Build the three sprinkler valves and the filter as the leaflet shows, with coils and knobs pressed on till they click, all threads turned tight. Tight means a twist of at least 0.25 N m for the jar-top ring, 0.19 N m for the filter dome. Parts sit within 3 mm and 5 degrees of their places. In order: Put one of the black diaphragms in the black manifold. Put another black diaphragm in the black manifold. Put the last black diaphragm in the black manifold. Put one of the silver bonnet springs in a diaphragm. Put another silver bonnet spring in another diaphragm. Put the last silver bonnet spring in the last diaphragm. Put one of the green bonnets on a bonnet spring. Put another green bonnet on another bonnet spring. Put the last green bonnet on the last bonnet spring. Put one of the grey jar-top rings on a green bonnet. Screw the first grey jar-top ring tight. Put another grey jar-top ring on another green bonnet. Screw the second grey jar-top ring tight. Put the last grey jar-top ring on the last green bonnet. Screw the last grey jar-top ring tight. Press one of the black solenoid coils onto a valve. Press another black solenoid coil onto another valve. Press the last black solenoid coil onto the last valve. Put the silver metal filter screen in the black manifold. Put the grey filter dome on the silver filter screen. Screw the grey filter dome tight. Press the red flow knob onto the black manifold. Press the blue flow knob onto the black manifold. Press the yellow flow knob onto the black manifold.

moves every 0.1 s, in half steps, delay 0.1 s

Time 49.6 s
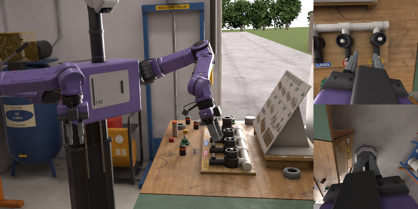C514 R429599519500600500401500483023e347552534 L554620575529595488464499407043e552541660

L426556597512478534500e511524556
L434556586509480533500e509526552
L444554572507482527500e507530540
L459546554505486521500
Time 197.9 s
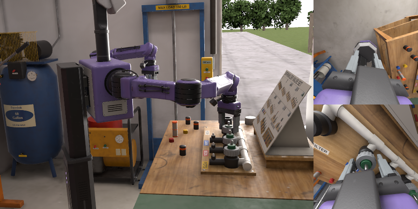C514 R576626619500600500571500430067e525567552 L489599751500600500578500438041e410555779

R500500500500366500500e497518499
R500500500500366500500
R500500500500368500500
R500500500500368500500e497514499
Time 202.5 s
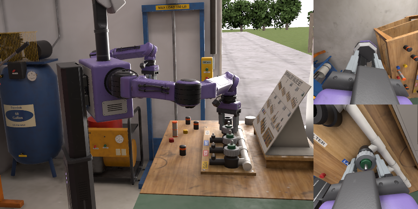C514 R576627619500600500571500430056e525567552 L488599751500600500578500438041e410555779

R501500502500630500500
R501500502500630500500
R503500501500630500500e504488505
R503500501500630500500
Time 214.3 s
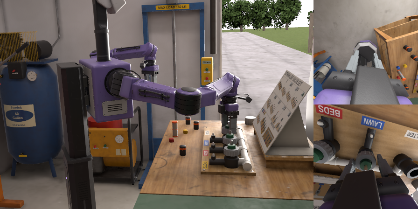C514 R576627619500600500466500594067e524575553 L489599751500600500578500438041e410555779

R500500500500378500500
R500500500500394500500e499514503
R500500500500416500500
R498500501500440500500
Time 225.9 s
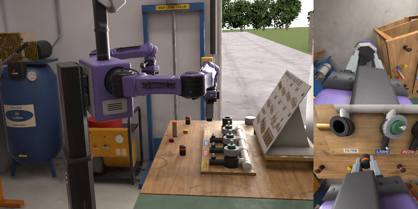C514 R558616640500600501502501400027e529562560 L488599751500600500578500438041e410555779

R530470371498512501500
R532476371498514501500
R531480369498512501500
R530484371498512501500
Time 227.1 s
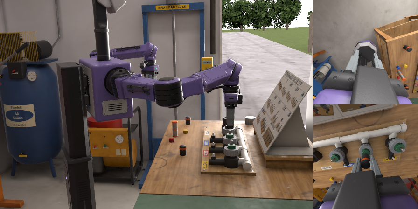C514 R571609588500600501485501401027e507562534 L489599751500600500578500438041e410554779

hold
R498502501
R498506501
R498510501
R500512500
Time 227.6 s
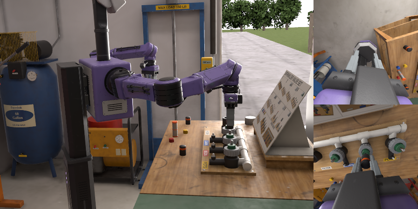C514 R571610588500600500485500401027e507562534 L489599751500600500578500438041e410554779

R500512500
R500514500
R500514500
R500514500
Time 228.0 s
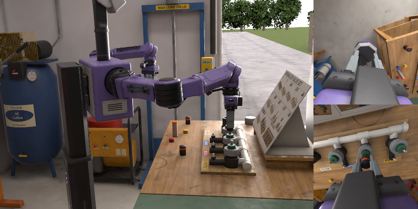C514 R571612588500600500485500401027e507563534 L489599751500600500578500438041e410554779

R500512500
R500512500
R500512500
R500514500
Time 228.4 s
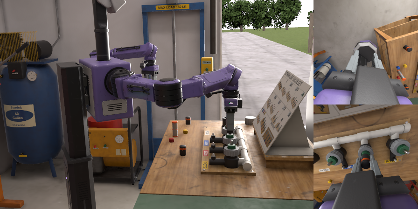C514 R571615588500600500485500401027e507563534 L489599751500600500578500438041e410554779

R500514500e502508499
R500514500e502508499
R500520500e500508500
R500524500e500506500
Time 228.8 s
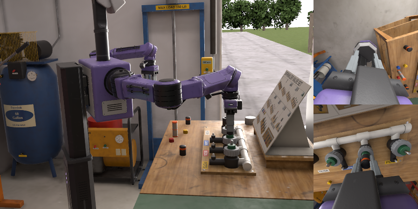C514 R571616588501600500485500401027e507564534 L488599751500600500578500438041e410555779

R500528500
R504502499500500500500
R502502499
hold
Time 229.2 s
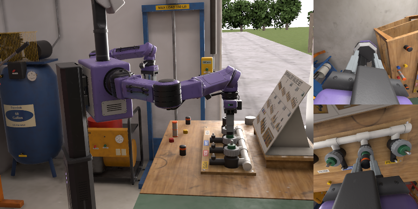C514 R570616588501600500485500401027e507564534 L488599752500600500578500438041e410555779

hold
hold
hold
R500498500501500502500
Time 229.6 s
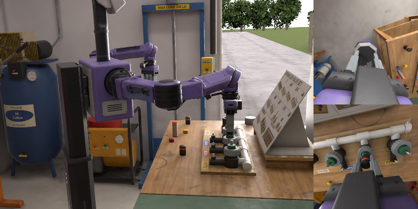C514 R570616588501600500485500401027e507564534 L488599752500600500578500438041e410555779

R500496500
R500494500
hold
hold
R500498500500500500512
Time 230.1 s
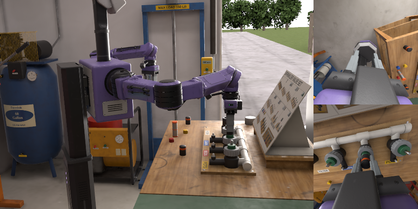C514 R570616588500600500485500401027e507564534 L489599751500600500578500438041e410555779

hold
R500486500
R500470500
R500444500
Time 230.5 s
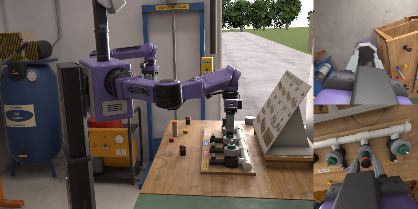C514 R570615588500600500485500401039e507564534 L488599751500600500578500438041e410555779

R499428503500498500500
R492430513500486500500
R486446528498472501500
R479468543498462501500
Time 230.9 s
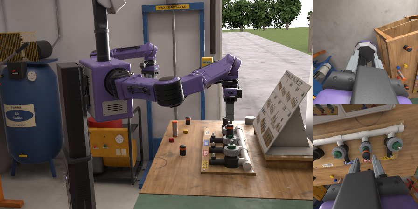C514 R570603590500600500489500401039e507562534 L488599751500600500578500438041e410555779

R476482553500458500500
R471492557501458502500
R469496557501458502500
R469498557500460500500
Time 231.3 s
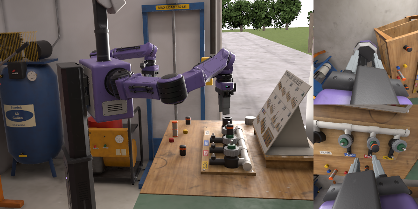C514 R565600599500600500514500401039e510560536 L489599751500600500578500438041e410555779

R466500556500460500500
R466500554500460500500
R465502552500460500500e518500517
R468502543500466500500e515504514
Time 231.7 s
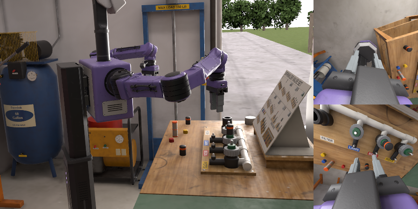C514 R559600609500600500539499408039e513559539 L489599751500600500578500438041e410555779

R473502533501474502500
R485500518501484502500
hold
hold
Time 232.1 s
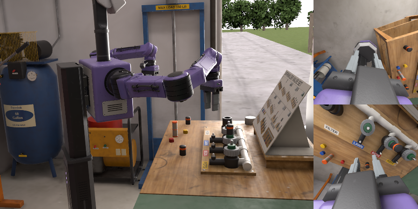C514 R555600614500600500552500415039e516559542 L488599751500600500578500438041e410555779

R500500500
hold
B500500499
B500500492
B500500479
B500500464
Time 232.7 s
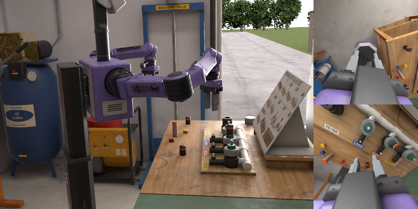C514 R555600614500600500552500415039e515559541 L489599751500600500578500437041e411555779

R501500496 L503498497 B500500450
B500500439
R499500496 B500500430
L499500498 B500500425
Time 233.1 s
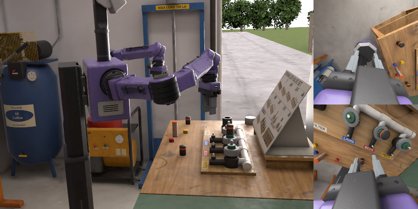C514 R550600596500600500540500408039e501559530 L503599742500600500569500427041e429555780

R497500499 L499500498 B500500423
B500500425
R499500498 B500500430
B500500438
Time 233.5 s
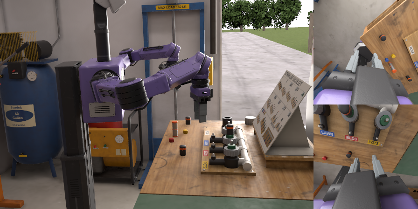C514 R536600570500600500519500402039e474559516 L522599722500600500551500414041e459554776

B500500448
B500500461
R501498504 L499500504 B500500475
hold
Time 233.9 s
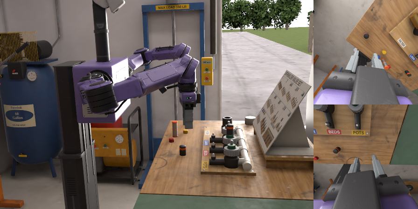C514 R523600554500600500504500400039e453560510 L533599706500600500537501407041e479554769

R504500505 L499500504
R501500504
hold
hold
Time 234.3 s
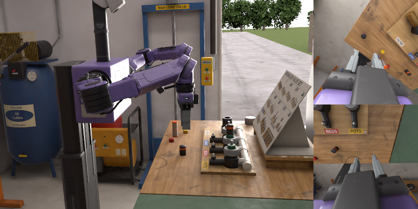C514 R522600553500600500502500400039e451559510 L535599705500600500536500407041e481555768

R499500503
R499502515
R501508534500500500513
R501522557
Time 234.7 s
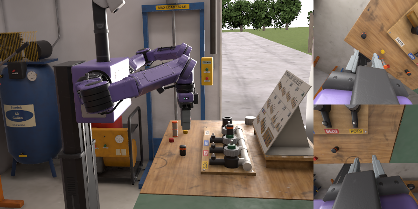C514 R522600553500600500502500400039e452559510 L534599705500600500536500407041e481555768

R501538576
R499554589
R500566593e555520519
R499574596
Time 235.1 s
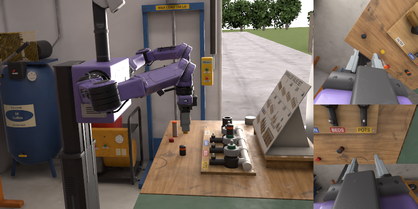C514 R522606565499600500502500400052e458559512 L534599705500600500536500407041e481555768

R499578596
R498578594
R499574589501502497500
R500566580
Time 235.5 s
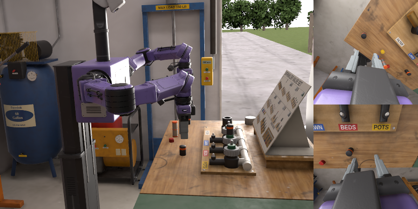C514 R522619582499600499502499400052e469563517 L534599705500600500536500407041e481554768

R501554570e548526534
R501540552e534528526
R500526538e523518517
R499514522e511508509
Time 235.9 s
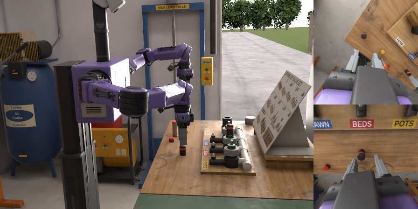C514 R522630595500600499501499400052e479568524 L534599705500600500536500407041e481555768

hold
hold
hold
hold
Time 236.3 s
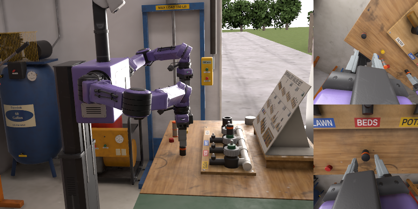C514 R522632598500600500501500400052e480569525 L534599705500600500536500407041e481555768

R502512499
R502526499
R500538500
R500540500
R498534501
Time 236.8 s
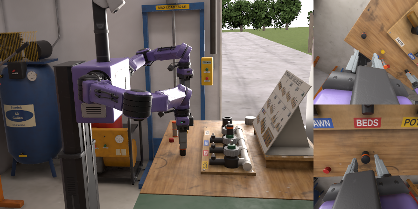C514 R522635598500600500501500400052e481570525 L534599705500600500536500407041e481555768

R500524500
R498514501
hold
hold
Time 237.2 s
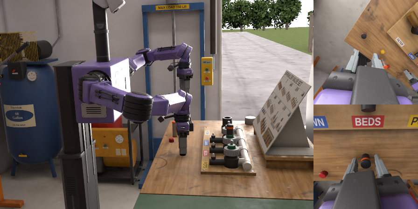C514 R522640598500600500501500400052e481572526 L534599705500600500536500407041e481555768

R500500500500500500460
R500500500500500500460
R500500500500500500463
hold
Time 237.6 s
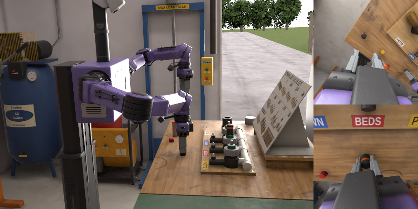C514 R522640598500600500501500400027e481572526 L534599705500600500536500407041e481555768

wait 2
R501484497e497498497
R506466494e497492497
R521444480500504500500
R539432465500506500500
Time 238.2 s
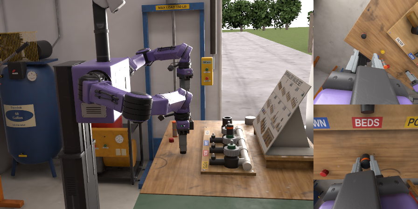C514 R523637597500600500501500400027e480572525 L534599705500600500536500407041e481555768

R558426446500508500500
R571426435500508500500e491470492
R577428429500510500500e494476496
R580434424500510500500e497478499
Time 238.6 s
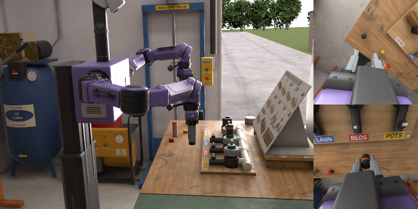C514 R533624588500600500496500400027e479566524 L534599705500600500536500407041e481555768

R583438423500510500500e506476506
R587444420500510500500e512480511
R588452419500510500500e521486518
R587462420499510498500e527490523
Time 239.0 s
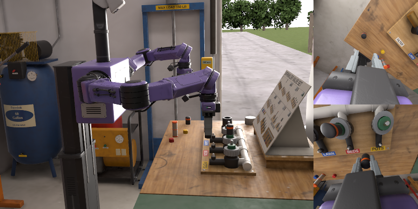C514 R548613574499600501490501400027e479562524 L534599705500600500536500407041e481555768

R580476426497508499500e526494525
R569486436497506499500e526498525
R553498450497504499500e522502522
R536504464499504498500e518508515
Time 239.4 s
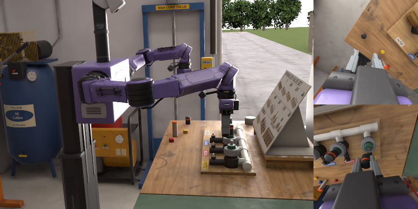C514 R562609561499600501485501401027e484561529 L534599705500600500536500407041e481555768

R521506480e507504508
Re503502503
hold
hold
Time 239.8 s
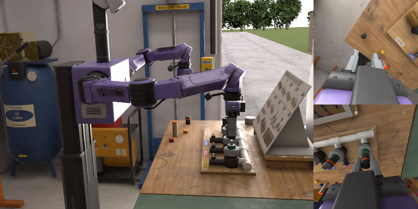C514 R566610557500600500484500401027e486561531 L534599705500600500536500407041e481555768

hold
hold
R500504500
R500506500
R498510501
